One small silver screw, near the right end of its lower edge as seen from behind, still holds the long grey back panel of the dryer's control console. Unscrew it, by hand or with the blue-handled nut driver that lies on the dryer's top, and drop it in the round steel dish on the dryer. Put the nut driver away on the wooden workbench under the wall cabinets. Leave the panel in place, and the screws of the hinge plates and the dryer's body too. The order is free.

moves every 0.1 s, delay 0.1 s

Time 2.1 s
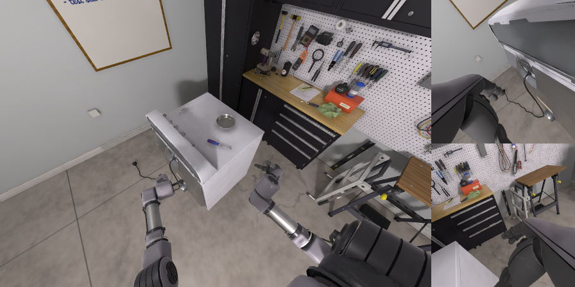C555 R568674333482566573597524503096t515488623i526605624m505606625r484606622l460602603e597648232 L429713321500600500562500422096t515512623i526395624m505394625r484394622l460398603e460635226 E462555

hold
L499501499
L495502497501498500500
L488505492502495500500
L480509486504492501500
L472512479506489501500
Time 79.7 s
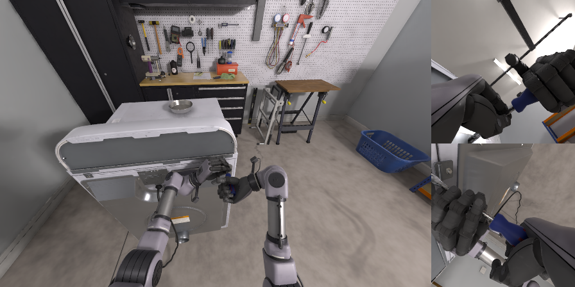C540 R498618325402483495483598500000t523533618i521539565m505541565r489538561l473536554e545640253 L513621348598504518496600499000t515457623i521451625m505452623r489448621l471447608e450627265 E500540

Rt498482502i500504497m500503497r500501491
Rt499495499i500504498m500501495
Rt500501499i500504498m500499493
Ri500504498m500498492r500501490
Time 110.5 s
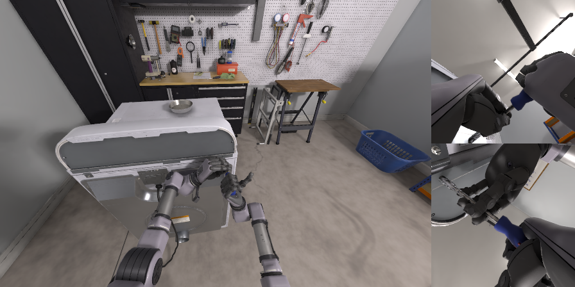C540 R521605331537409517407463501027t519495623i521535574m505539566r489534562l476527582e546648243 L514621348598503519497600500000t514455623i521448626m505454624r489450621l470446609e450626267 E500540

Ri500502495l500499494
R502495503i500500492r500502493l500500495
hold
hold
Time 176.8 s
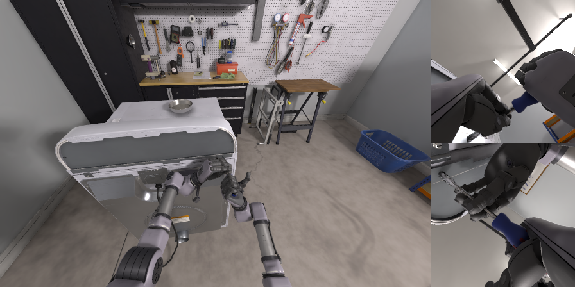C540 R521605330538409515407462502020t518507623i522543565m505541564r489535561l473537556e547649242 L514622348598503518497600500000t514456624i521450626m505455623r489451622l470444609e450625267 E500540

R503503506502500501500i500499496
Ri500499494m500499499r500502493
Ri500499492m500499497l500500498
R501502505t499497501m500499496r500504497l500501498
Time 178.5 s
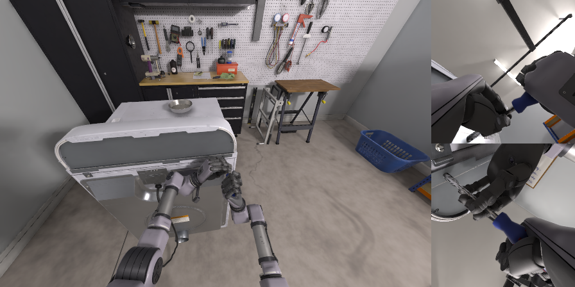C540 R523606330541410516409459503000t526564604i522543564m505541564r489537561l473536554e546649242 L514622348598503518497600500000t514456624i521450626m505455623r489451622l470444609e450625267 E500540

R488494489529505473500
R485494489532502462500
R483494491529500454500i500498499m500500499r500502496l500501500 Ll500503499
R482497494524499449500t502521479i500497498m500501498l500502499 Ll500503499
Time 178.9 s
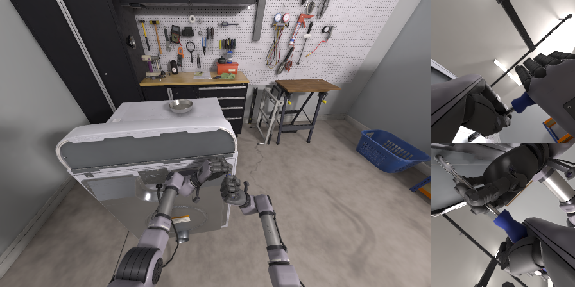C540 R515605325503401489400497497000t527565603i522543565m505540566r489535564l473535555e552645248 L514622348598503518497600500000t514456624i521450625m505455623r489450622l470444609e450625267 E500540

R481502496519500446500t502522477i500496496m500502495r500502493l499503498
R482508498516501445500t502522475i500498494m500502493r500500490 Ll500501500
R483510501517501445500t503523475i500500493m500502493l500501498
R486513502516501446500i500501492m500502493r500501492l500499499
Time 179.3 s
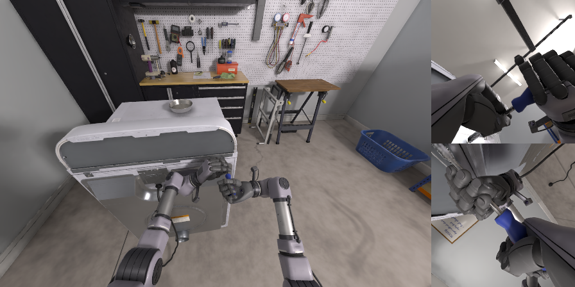C540 R505610321439426472424565497000t526565603i521541566m505536567r489532564l473538553e558641253 L514621347598502518497600500000t515456624i521450625m505456623r489450622l470445609e450626267 E500540

R488514503515500449500 Ll500502500
R493507504512500467500
hold
Ri500501497m500505498l500499502 Ll500503499
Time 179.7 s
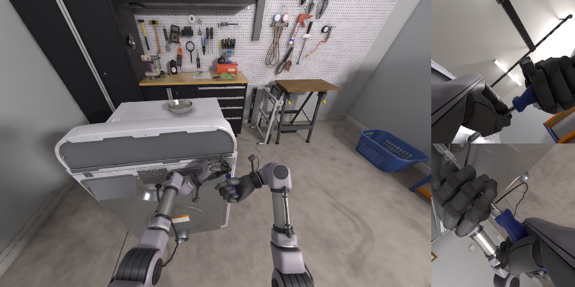C540 R500617321409473469471595504000t527565603i522541566m505535566r490530563l473537552e551636258 L514621348598502518498600500000t515456624i521450625m505455623r489451622l470445609e450626267 E500540

Rt502523475i500501495m500506500r500502493l500499504 Ll500503499
Rt501510493i500501493m500506500r500505499l500499506 Ll500503499
Rt496475514i500501493r500505500
Rt496472512m500503495r499506501l500500502
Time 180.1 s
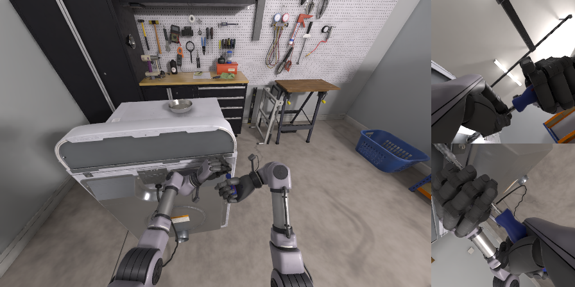C540 R500617321408474469471596505000t527563605i522541566m505539570r490531564l473536557e550636258 L514621348598502518498600500000t515456624i521450625m505456623r489451622l470446609e450626267 E500540

Rt495464514i500500491m500501492l500501498
Rt495463510m500500491l500502494
Rt496471505l500501493
Rt498485501l500502493
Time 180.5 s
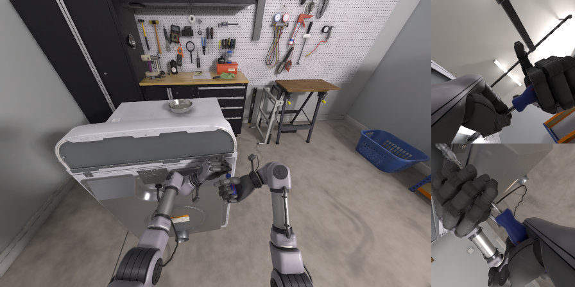C540 R500617321409475468472596505004t521520623i521539566m505538569r489532566l473537554e550636258 L514621348598502518498600500000t515456624i521450625m505456623r489451622l470446609e450625267 E500540

Rl500501495
R497497504506496500500i500501492m500502492l500500499
hold
hold
hold
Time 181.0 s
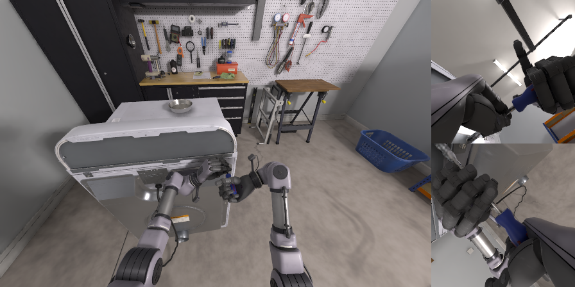C540 R500617321409475468472596506013t519511623i521539566m505538569r489532567l473537550e550636258 L514621348598503518497600500000t515456624i521450625m505455623r489451622l470446609e450625267 E500540

R499491510500509512500
R501486516494519525500
R507483516490517537500 Lr500505498l500502499
R512482511488510547500i501505500m500502495l500499508 Li498527485r500500501
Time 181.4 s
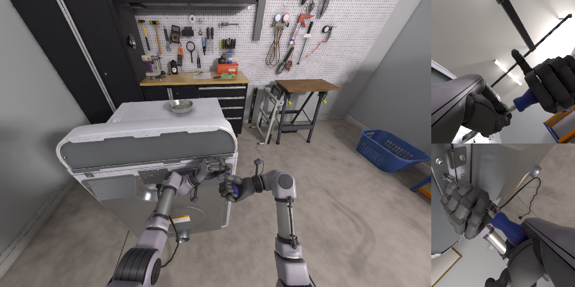C540 R501613325413453487452588506012t519511623i521538564m505538565r489536565l473537550e554641252 L511621348598503518497600500000t514456623i521450626m505455623r489455619l471446609e450626266 E500540

R520486506488506552500i501507502m500502495 Li498528485
R522489505490502554500i501507502l500500507 Lr500502499l499499500
R522493505492501554500i501505499l500500499 Li498527486r500503498l499499500
R523496505492501554500i500503495
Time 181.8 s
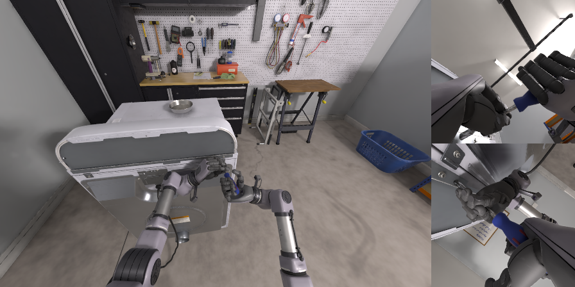C540 R510605328466406503406534500015t519511623i522544568m505538564r489536564l473536558e559648243 L511621348598503518497600500000t514455623i521449626m505455623r490456620l471447608e449626266 E500540

R524501504492501554500i500500492r500501500l500500497
R523503503494501549500 Ll499499500
R516502503497502533500i500496494r500502499
Ri500497494r500502499
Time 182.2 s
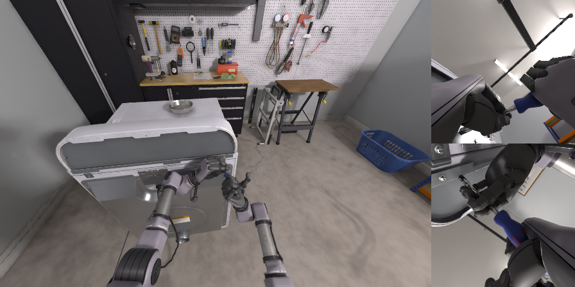C540 R522606330536408515407464500015t519511623i522543566m505538565r489537565l473536555e549649242 L512620348598503518497600500000t514455623i521449626m505454623r490457619l470445608e449626266 E500540

Ri500498493r500502499
R503497500i500500492r500502499
Ri500501492r500502500
Rt500500502i500502493m500504499r500498493 Lt507461474
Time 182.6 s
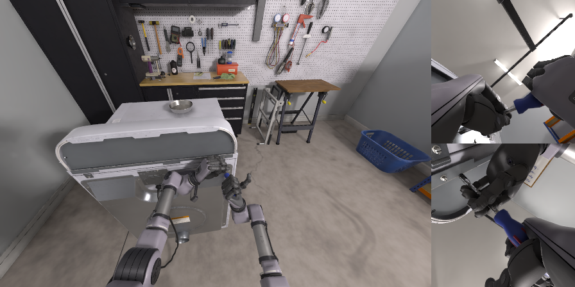C540 R523607330541410516409459501013t519511623i521540564m505538564r489539564l473536555e546648242 L512620349598503518497600500000t514455623i521449626m505454623r490457619l470445608e449626266 E500540

Rt502517501i500502495m500506500r500498493
Rt504529499i500503496m500506500r500498493
Rt505536494i500504498m500504499r500500492
Rt505538486i500505500m500501498r500501491
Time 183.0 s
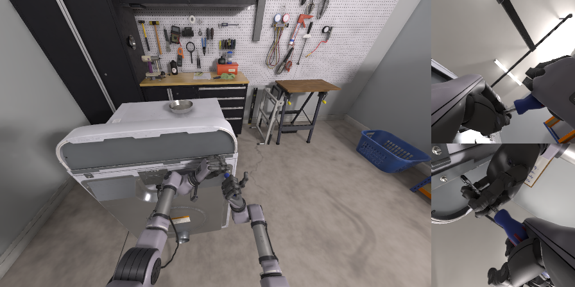C540 R523607330541410516409459501000t522530623i521539564m505543565r489538562l473536555e547648242 L512620349598503518497600500000t514455623i521449626m505454623r490457619l470444608e449626266 E500540

R502497500502501500500t504537479i501506500m500498496
R502496500t503534475m500495495r500501491
Rt503530474i500504498m500493496r500501491
Rt502527475i500502496m500494496
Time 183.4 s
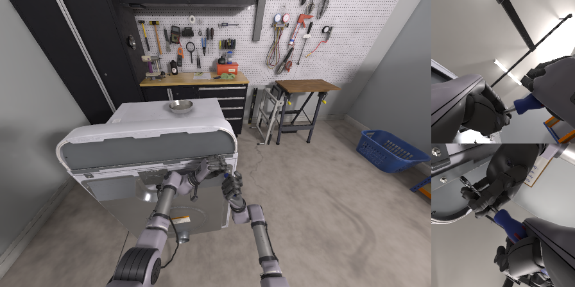C540 R523607330541410517409459501000t527560608i522544566m505540564r489539562l473536555e547648242 L512620349598503518497600500000t514455623i521449626m505454623r490456619l470444609e449626266 E500540

Rt502525477i500500493
Rt502524476i500499493m500500497
hold
Lt507461475
R501496499505503498500i500496497m500507502r500497496
R496493493516505487500i500494496m500508503r500496494
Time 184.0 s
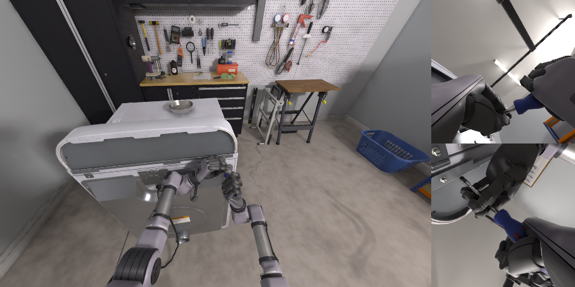C540 R523607330541410517409459501000t528565602i522544565m505536563r489539562l473536555e547648242 L512620349598503518497600500000t514455623i521449626m505454623r490456619l470444609e449626266 E500540

R491491488528507475500m500508503r500496493
R486491489530505463500m500505501r500498492 Ll501501500
R483493491526502454500i500496495m500501498r500501490 Ll501501500
R480497492520500449500t501523477i500497495m500495495 Ll501502500
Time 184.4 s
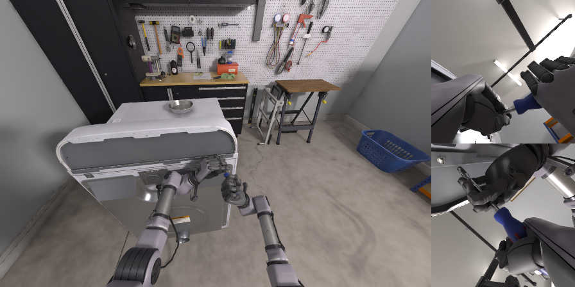C540 R517606325510401490401490498000t529565602i522542566m505545567r489536563l473536555e553644249 L512620349598503518497600501000t514455623i521449626m505454623r489456619l470443609e449626266 E500540

R479499493515500449500 Ll501502499
R479503495513500449500i500500496m500494496r500503495 Lt507461474l500501500
R481509497512499448500i500499494m500495495r500503495
R485515499511500447500t501523477i500499493m500495495
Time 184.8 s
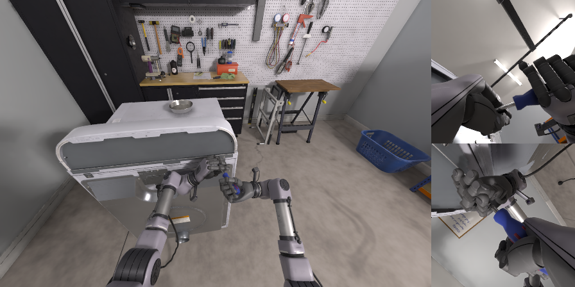C540 R506608322444422471419559500000t529565602i522542566m505541565r489535561l473536555e559641253 L511620349598503518497600500000t514454623i521449626m505454623r490458619l470445608e449626266 E500540

R489518500509501452500i500499493m500498494r500503494 Ll500501500
R495513500505501469500t501523476i500499493m500503496r500503494 Lt502492497i500506497m500498501r499493503l500499500
R498506500502500487500m500505499
Lt508461474i498526486m500509495r500501500l500501500
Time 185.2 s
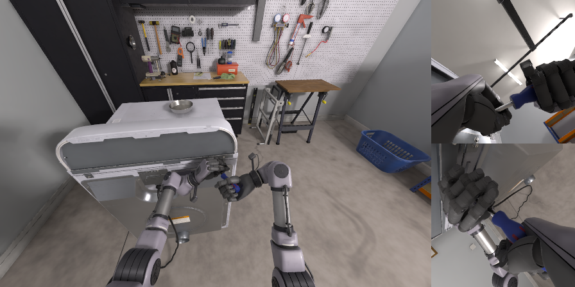C540 R500616321410474465469595509000t530567602i522544566m505536563r489537560l473536555e551636258 L511621348598503518497600500000t514454623i521449626m505454623r489456619l470445609e449626266 E500540

Lt506466480i498525488m500508496r500503499l500501500
Lt504475486i498520492m500506498r500502499
Lt502483491i499514494m500503499
Lt501491495i499509497m500500501r500498501l500499500
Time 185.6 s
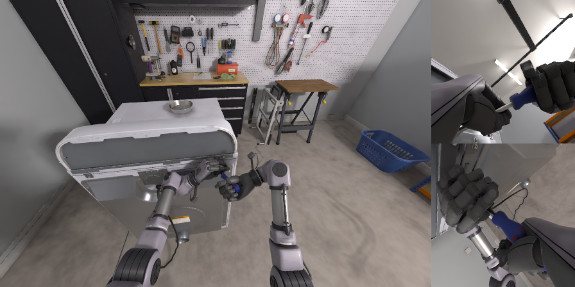C540 R500616321410477464472595510000t530567602i522544566m505539564r489537560l473536555e550635259 L511621348598503518497600500000t515454623i521448626m505453623r489455620l470445609e449626266 E500540

R500501500 Lt500500499i500503499m500497502r500497502
Lt499501499i500503499m500496502
Lt499501499i500500499m500495502r500496501l500499500
Lt500500499m500494502r500497500
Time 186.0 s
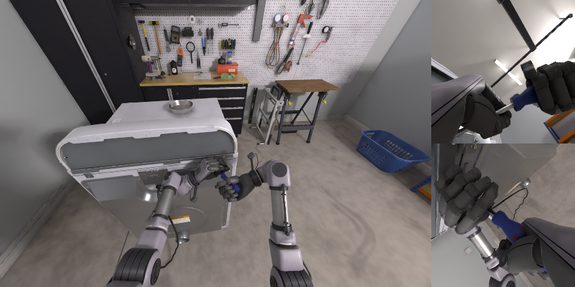C540 R500617321410477464472595509000t530567601i522544566m505539564r489537560l473536555e550635259 L511621348598503518497600500000t515457623i521449626m505454624r489452622l470444609e449626266 E500540

Li500499500l500499500
R500500500 Lt500499499l500499500
R500501499499501501500 L501500499500501501500
R500500498498502504500 L501500498t501498499l500499500
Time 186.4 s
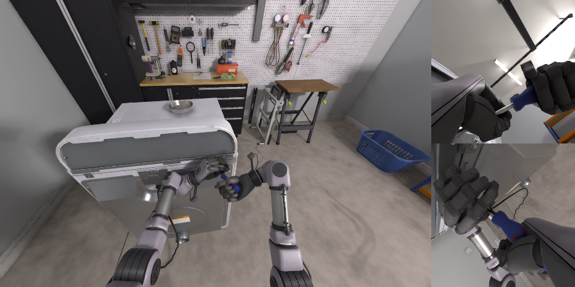C540 R500617321410477464472595509000t530567601i522544566m505539564r489537560l473536555e550635259 L511621348598503518497600500000t513459623i521450625m505448626r489450622l470443609e449626266 E500540

R501498497497503507500 L502500497m500501500
R502495497495504509500 L503500495499501501500l500499500
R503495496494505512500 L503500494499502501500m500502500l500499500
R503493495494506515500 L503500493500502501500m500501499
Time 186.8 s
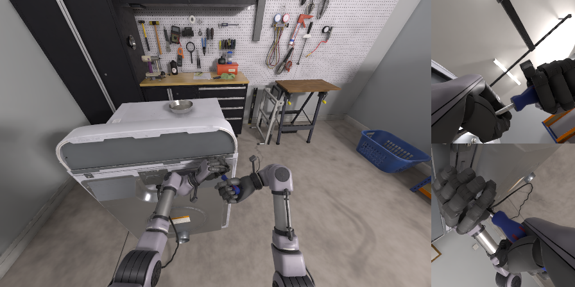C540 R500616321411467470464593506000t530567601i522544566m505539564r489537560l473536555e553638256 L512621347598504517496600499000t513460622i521451625m505448626r489450622l470442609e450628265 E500540

R504493495493507516500 L504500492500502501500i500497501m500501499l500499500
R505492496492508518500 L505500492500503501500m500501499
R505493498492509520500 L505500494500503501500l500499500
R506493500493509522500 L504500497500503501500i500499500
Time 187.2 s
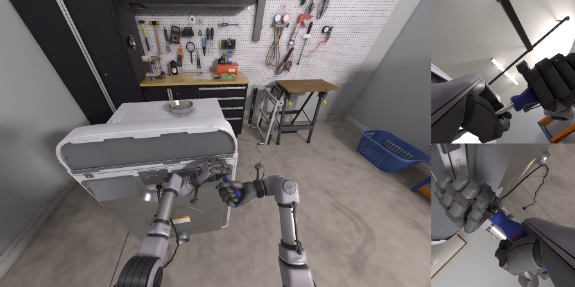C540 R502611319418445482444583502000t530567601i522544566m505539564r489537560l473536555e557645248 L514621344599506514494600499000t513459622i521449626m505449625r489450622l469441609e451631263 E500540

R506492502494509523500 L503500499500503501500m500502500l500499500
R507493503494509523500 L503500500500503501500
R507494503494509522500 L503499500500503502500t501497499m500502499l500499500
R508496502495508521500 L504499499
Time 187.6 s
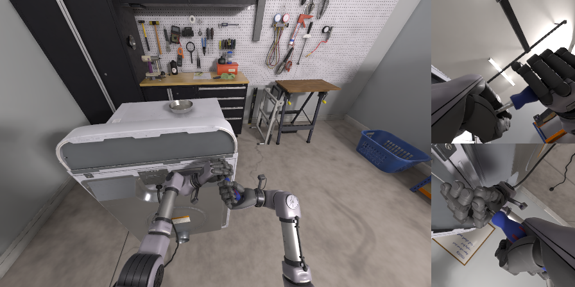C540 R505607320439421498421561504000t530567601i522544566m505539564r489537560l473536555e559651239 L515621343599507509493600499000t514459622i521450625m505450626r489450622l469440609e451629264 E500540

R508496502496508521500 L503500499500502501500l500499500
R508497502497507519500 L503501500500503501500
R507498502498506517500 L503500501l500499500
R506498502499505514500 L502499501500502501500i500501500m500503500
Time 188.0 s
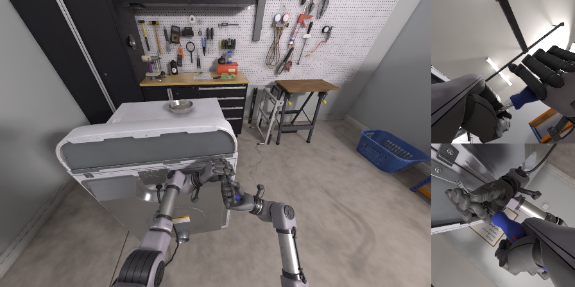C540 R510605322465407510407536510000t530567601i522544566m505539564r489537560l473536555e557654232 L517621342599509506491600500000t514459622i521450625m505450625r489450622l469439609e452626266 E500540

R505498501499504512500 L502500500l500499500
R504499500499503509500 L501500500500501501500
R502500500499502506500 L501500500i500499500m500500499l500499500
R501499500500501503500
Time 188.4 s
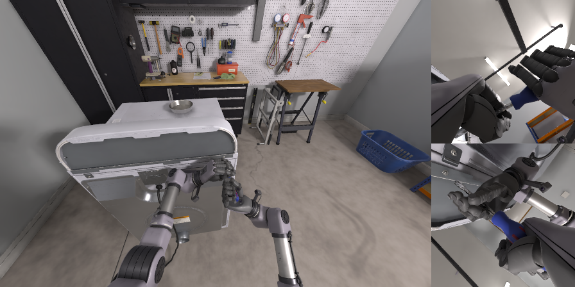C540 R513604322483402513403519516000t530567601i522544566m505539564r489537560l473536555e555656229 L518621342599510504490599500000t514459622i521449626m505451626r489450622l469438609e452624267 E500540

Ll500499500
Lt501497500i500501500m500501499
hold
Ll500499500
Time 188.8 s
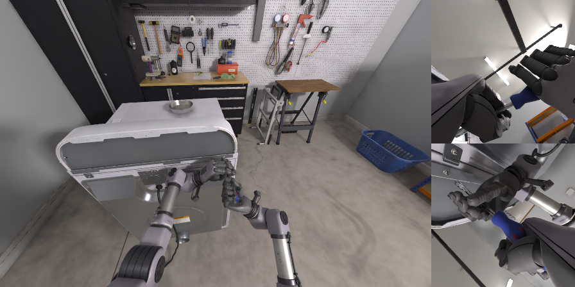C540 R513604322486402513403516517000t530567601i522544566m505539564r489537560l473536555e554656229 L518621343599511504489599500000t514458622i521448626m505449625r489450622l469437609e452624267 E500540

Lt500499500i500499500m500499500r500498500l500498500
Lt500511502i501489502m500490501r499490501l499493501
Lt500522501i502478501m500482501r498480501l498489501
Lt500524500i502475500m500481500r498477500l498489500
